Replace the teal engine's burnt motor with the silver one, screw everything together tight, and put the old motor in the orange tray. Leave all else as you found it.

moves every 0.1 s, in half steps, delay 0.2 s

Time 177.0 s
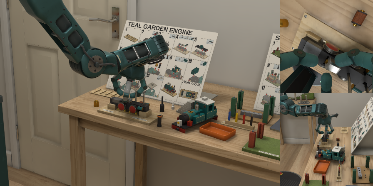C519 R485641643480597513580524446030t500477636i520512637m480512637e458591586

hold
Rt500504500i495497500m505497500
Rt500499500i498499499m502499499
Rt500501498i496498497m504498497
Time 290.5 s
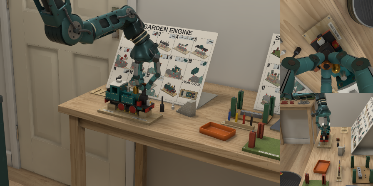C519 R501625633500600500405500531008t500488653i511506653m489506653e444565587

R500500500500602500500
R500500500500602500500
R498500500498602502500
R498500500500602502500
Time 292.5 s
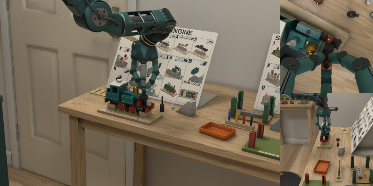C519 R501625633500600499571500429008t500488652i511506652m489506653e460559584

R498500500500602498500i487491492m514491491
R500500500500602500500i487491492m514491492
R500500500500602498500i486491492m514491492
R498500500500602498500i487491492m514491492
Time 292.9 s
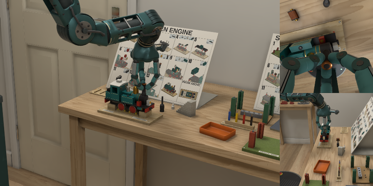C519 R501625633499600499506499400008t500488652i511506652m489506653e449566578

R498500500500602498500i487491491m514491491
R500500502500576498500i486491491m513491491
R500500502500538498500i486491491m513491491
Ri486491492m513491492
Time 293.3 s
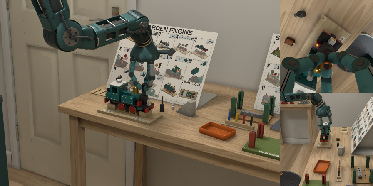C519 R501625633500600500443500418008t500488652i511506652m489506652e441569575

Ri486491492m513491492
Ri487491492m513491492
Rt500505498i494496497m506496497
R500500500498498502500t500499500i500500499m499500500
R500500500498492502500i501500500
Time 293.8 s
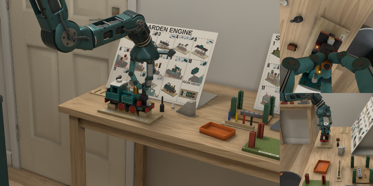C519 R502625633500600500440501420008t500488652i511506653m489506652e441569575

R500500500500482500500t500498500i501501500m499501500
R498500500500458500500t500498500i501501500m498501500
R498500498500426500500t500497500i503501500m497502500
R500500498500404500500m498501500
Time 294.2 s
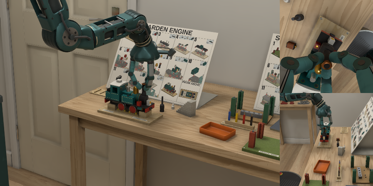C519 R501625633500600500452500412013t500486653i513508653m487507653e442569576

R502500498500398502500
R502500500500396502500t500499500
R502500500500396502500
R502500502502396500500
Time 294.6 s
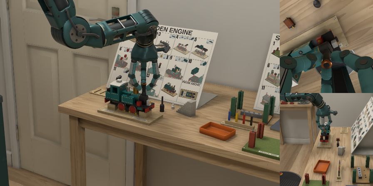C519 R501625633500600499519499402017t500483653i515509653m485508653e451565578

R502498500502398500500
R500498500500398502500
R500498500500398502500
R500500502500398502500
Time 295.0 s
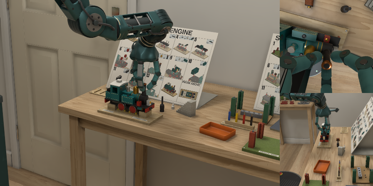C519 R501625633500600500580500440017t500483653i515509653m485508653e461557586

R500500502500398500500
R500498502500396500500
R500498500500396500500
R500498502500398500500
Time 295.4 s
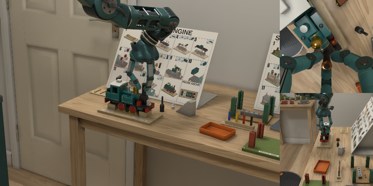C519 R501625633500600500600500509017t500483653i515509653m485508653e470546596

R498500502498398500500
R500498500498398500500
R500498500500396502500
R498500500500396502500
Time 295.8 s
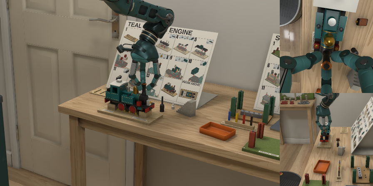C519 R502625633500600500569500573017t500483653i515509653m485508653e471537605

R496500499500398500500
R498502500500398498500
R498500500500398498500
R498500500498396500500
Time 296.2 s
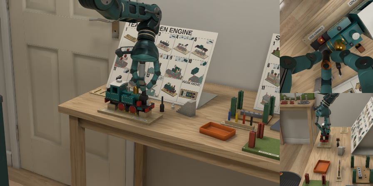C519 R501625633499600500503500600017t500483653i515509653m485508653e461548603

R498500500498398500500
R500502500500398500500
R500502498502398500500
R498500498500396500500
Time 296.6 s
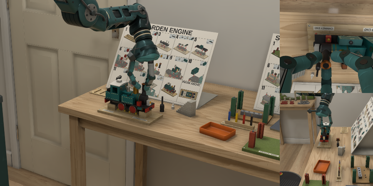C519 R501625633499600499436500576017t500483653i515509653m485508653e450558596

R498500498500398500500
R498500500502398500500
R500502500502398500500
R500502498502398500500
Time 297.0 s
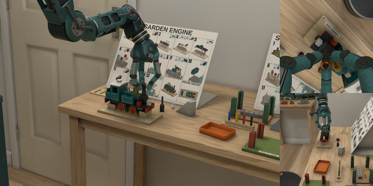C519 R501625633499600499401499514017t500483653i515509653m485508653e443566585

R500500498502398500500
R502500498502422498500
R502500500500462498500
R500500500500490500500
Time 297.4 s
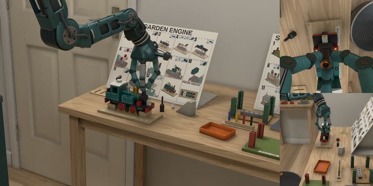C519 R501625633500600500414499449017t500483653i515509653m485508653e440569577

hold
hold
Rt500501500i499499500m501499500
Rt500506500i495497500m505497500
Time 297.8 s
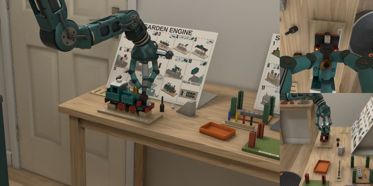C519 R501625633500600500416500445017t500483653i515509653m485508653e440569577

hold
Rt500506500i495497500m505497500
Rt500500499m502499499
Rt500506497i493496496m507496496
Rt500510495i488493493m512493493
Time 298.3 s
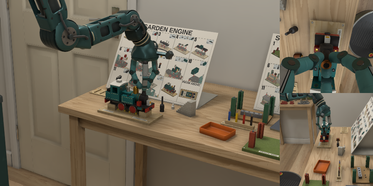C519 R501625633500600500416500446010t500486654i512507654m489506653e440569577

Rt500514493i485491490m515491491
Ri486492491
R500500500500510500500m514492491
R500500500500526500500t500512494
R500500500500552500500
R500500498500580500500
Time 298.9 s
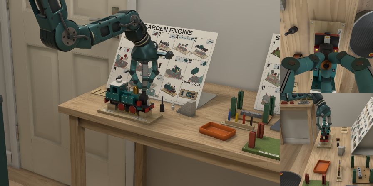C519 R501625633500600500414499450007t500488653i511506653m490506653e440569578

R500500500498596500500
R500500500498602500500
R500500500498602498500
R500500500500602498500
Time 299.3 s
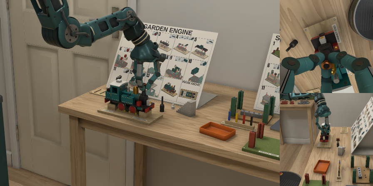C519 R501625633499600500400499503007t500488653i511506653m490506652e442566584

R500500500500602500500
R500500500500602502500
R500500500498602502500
R500500500498602500500
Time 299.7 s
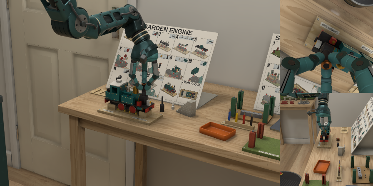C519 R501625633500600500428500569007t500488653i511506653m490506652e449559594

R500500500500602500500
R500500500500602500500
R498500500500602500500
R498500500500602502500
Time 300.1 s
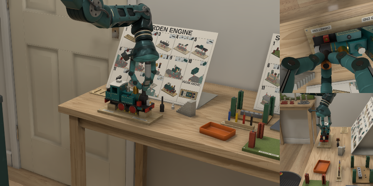C519 R501625633500600500491500600007t500488653i510506652m490506652e460548603

R498500500500602502500
R498500500500602500500
R498500500500602500500
R498500500500602500500
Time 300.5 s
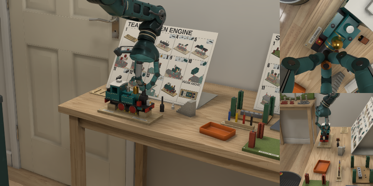C519 R502625633500600500560500580007t500488653i510506652m490506652e471537606

R498500500502602500500
R498500500502602500500
R498500500502602500500
R498500502500602500500
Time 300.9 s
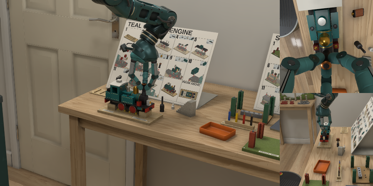C519 R502625633501600499598500521007t500488653i511506652m490506652e470545597

R498500502500602500500m513491492
R498500502502602500500m513491492
R498500502502602498500i487491492m513491492
R498500502500602498500i487491492m513491492
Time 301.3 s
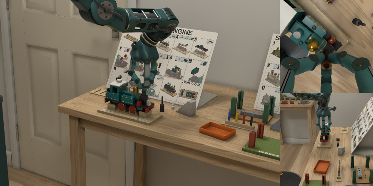C519 R501625633500600499587500451007t500488653i511506652m490506652e462556586

R498500502500602498500i486491492m513491492
R500500502500602498500i486491492m513491492
R500500500500602498500i486491491m513491492
R500500500500602498500i486491491m513491492
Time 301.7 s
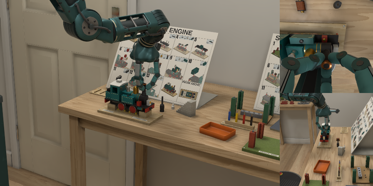C519 R501625633500600499533499406007t500488653i511506653m490506652e452565579

R500500500500602498500i486491491m513491492
R500500500498602498500i486491491m513491492
R500500502498576498500i486491491m513491492
R502500502501538496500i486491492m513491492
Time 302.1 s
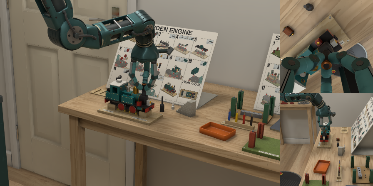C519 R501625633499600500462499407007t500488653i511506653m490506652e443568576

Ri486491491m513491492
Ri486491491m513491492
Ri486491491m513491492
Ri486491491m513491492
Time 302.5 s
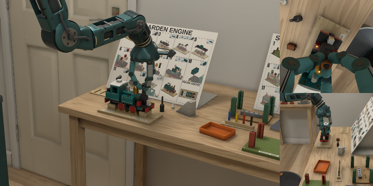C519 R501625633500600501440500420007t500488653i511506653m490506652e441569575

Ri487491492m513491492
Ri487491492m513491492
Ri487491492m513491492
Ri487491491m513491492
Ri487491491m513491492
Ri487491492m513491492
Rt500508496i490494495m509493495
Rt500502499i497498499m503498499
R502498500500496500500t500499500i501500500m499500500
R502500502500488500500t500499500i501501500m499501500
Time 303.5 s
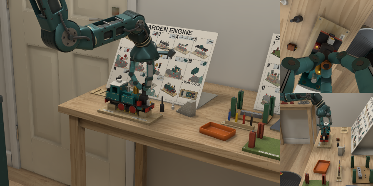C519 R501625633500600500440500420008t500487653i511506653m490506653e441569576

R502500500500472500500t500498499i502501499m498501499
R500500500498442502500t500498499i502501499m498501499
R500500500498414502500t500497500i503502500m497502500
R500500500500400500500i502501500m498501500
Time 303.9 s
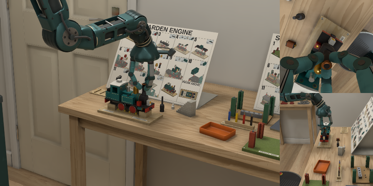C519 R502625633500600499458499409013t500485652i513508652m487507652e443568576

R500500498502398500500
R500500500502396502500
R502500500500396502500
R502500500500398500500
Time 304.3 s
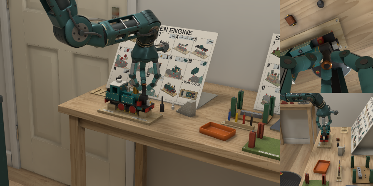C519 R501625633500600499528499404017t500483653i515509652m485508652e452564579

R502500500502398500500
R500498500500398500500
R500498500500398500500
R500500500500398500500
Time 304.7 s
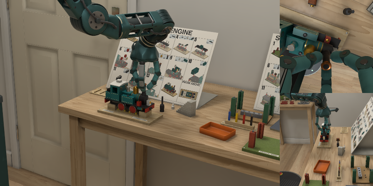C519 R502625633501600500585499447017t500483653i515509652m485508652e463556587

R500500502500398500500
R500498502498398500500
R500498502498396500500
R500498502498396500500
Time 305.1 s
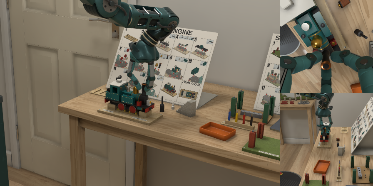C519 R502625633501600501599499517017t500483653i515509652m485508652e470545597

R498498502498398500500
R498498500498398500500
R498500500500398500500
R498502500500398500500
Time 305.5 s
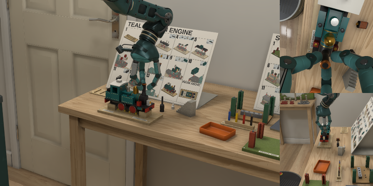C519 R502625633501600501562499578017t500483653i515509652m485508652e470538605

R498502500498398500500
R498500500498396498500
R498500500498396498500
R498500500500398500500
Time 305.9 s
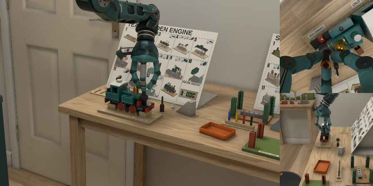C519 R502625633500600501494499600017t500483653i515509652m485508652e459549603

R498500500500398500500
R500500498498398500500
R498502498498398500500
R500500500500398500500
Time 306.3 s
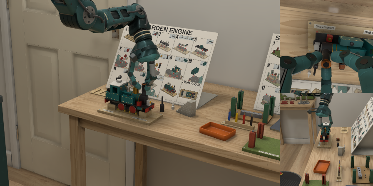C519 R502625633500600500429500571017t500483653i515509652m485508652e449560594

R498502500502398500500
R500500498500398500500
R500500498500396500500
R500500498502396500500
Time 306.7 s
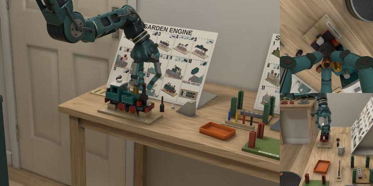C519 R501625633499600499400499506017t500483653i515509652m485508652e442566584

R500500500502406500500
R502500500502442498500
hold
hold
